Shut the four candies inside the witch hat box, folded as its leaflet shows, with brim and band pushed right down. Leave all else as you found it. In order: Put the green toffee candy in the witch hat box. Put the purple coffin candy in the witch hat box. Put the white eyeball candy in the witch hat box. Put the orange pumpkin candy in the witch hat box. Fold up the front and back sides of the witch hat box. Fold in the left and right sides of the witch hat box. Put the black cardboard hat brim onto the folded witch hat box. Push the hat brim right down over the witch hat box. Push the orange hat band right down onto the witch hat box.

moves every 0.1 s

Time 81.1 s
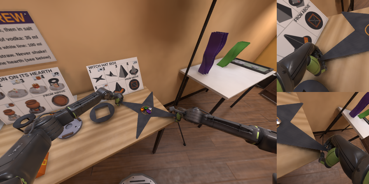C542 R565646343486599505531500595002t517534607i519557608m506543574r490540566l479539559e623579268 L463646378514599495469500405002t517467606i518443608m506456574r490459566l478461559e409589292 E497541

Rt500502500 Lt500497500
Rt500501499i500497499m500500499r500500499l500500499 Lt500501499i500502499
Rt501502498i501496498m500500497r500500497l501500497 Lt501499498i501504498m500500498r500500498l501500498
Lt501498498m500500497r500500497
Rt500502499m500500497r500500497l501501497 Lm500500497l501500497
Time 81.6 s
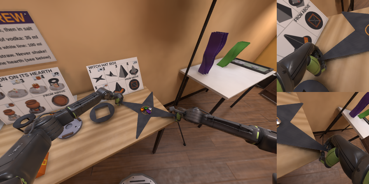C542 R565646343486599505531500595000t518537606i519554607m506543572r490540564l479539558e623579268 L463646378514599495469500405000t518465605i519445607m506456573r490459565l479461558e409589292 E497541

Rt499500501i499503502m500500502r500500502l500500502 Lt500498500m500500497r500500497
Rr500500502l500500502 Lt499500502i499497502m500500502r500500502l500500502
Rt500500501 Lm500500502r500500502l500500502
Rm500500502r500500502l500500501 Lt500500501i499497501r500500504
Rl500500501 Lm500500502l500500502
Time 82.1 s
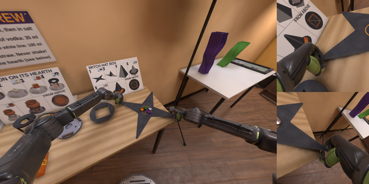C542 R565646343486599505531500595000t518537606i519557608m506543574r490540565l479539559e623579269 L463646378514599495469500405000t517463606i519444608m506456572r490460565l479461558e409589292 E497541

R499499500 Ll500500501
Lm500500502
hold
hold
Rt499488500i498512499 Lt499514500i498488500
Rt498479501i497521499 Lt498526500i497479500
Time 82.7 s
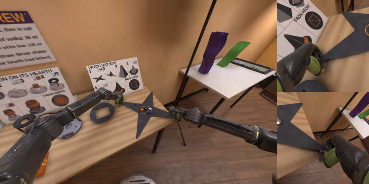C542 R565646343486599505531500595006t517532607i518563608m506543574r490540566l479539559e623580269 L463646378514599495469500405007t517469607i518438608m506457574r490460566l478461559e409589292 E497541

Rt497482501 Lt498523500i498481500
Rt499489501i499510500 Lt499510500
Rt500496500m499501500 Lt500501500
Rt500498499
R499493499 L499494499
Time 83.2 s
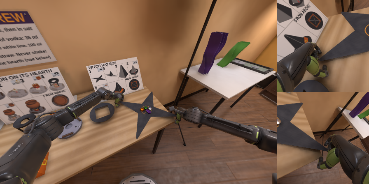C542 R565646343486599505531500595029t516517607i516577608m506544574r490540566l479539559e623580269 L463646378514599495469500405030t516484607i516422608m506456574r490460566l478461559e409589292 E497541

R499484499m501500500 L499485499t500499500
R499479499 L499479499
R500480499t501500500 L499479499
R500485499 L500484499
R500492499
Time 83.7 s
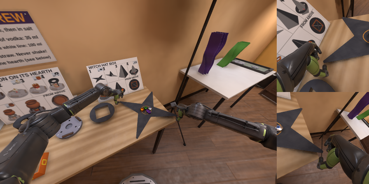C542 R565637343486599505531500595029t516516607i516577608m507544574r490540566l479539559e624577268 L463638378514599495469500405029t516483607i516422608m506456574r490460566l478461559e407586293 E497541

L500498499
hold
hold
R494499501498500494500t500501500i500499500 L504498496502500506500t500498499i500501499
R489498503496499488500t500504499i500496499m500499498r500500498l500500499 L508497494504500513500t500495499i500504499m500500498r500500498l501500499
R488498504495499484500t500502500i500499500m500499500r499500500l500500501 L509497494505499516500t500498500i500501500m499500500r500501500l501500500
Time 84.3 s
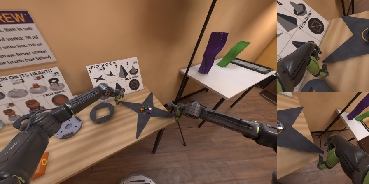C542 R563637344494600502531500595027t516518607i516576607m507544574r490540566l479539559e621578273 L465637377505600498469500405026t516482606i516424607m506456574r490460566l478461559e408585294 E497541

R490499503495499484500t500503499i500497499m500500499r500500499l500500499e479506529 L508499494505499515500t500497500i500502500m500500499r500500499l500500499e509494508
R499501499t500502500i500498500m500500501r500500501l500500501 L498502498t501499500i500503500m500500501r500500501l500500501
R509505496500500500500t500501500l501500500 L488505501500500500500i500502500m501500500r500499500l501500500
R511512496503500508500t500503500i500497500m500500497r500500497l501501498 L489512501498500492500t500498499i500504499m500500497r500500497l500500498
R506516498505500514500t500499500i500499500m499500500r499500500l501500500 L494516500496500486500t500501500i500501500m500500501r500500501l500500501
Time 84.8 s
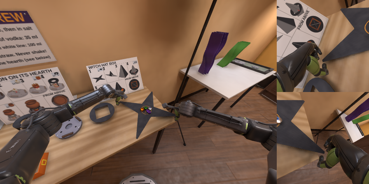C542 R564640344503600499530500595022t516521606i517572607m507543573r490540565l479539559e619579276 L463640376496600501470500405022t517479606i517427607m507456573r490460565l479461559e408585294 E497541

R503516498505500514500t500502500i500497500m500500499r500500499l500500499 L496516500496499485500t500499500i500503500m500500499r500500499l500500499
R501513499504500512500t501500500i500501500m500500502r500500502l500500502 L497513501497499487500t500501501i500499501m500500502r500500502l500500502
R500506499503500507500l500500501 L498507500498500493500
R500501499501500503500
hold
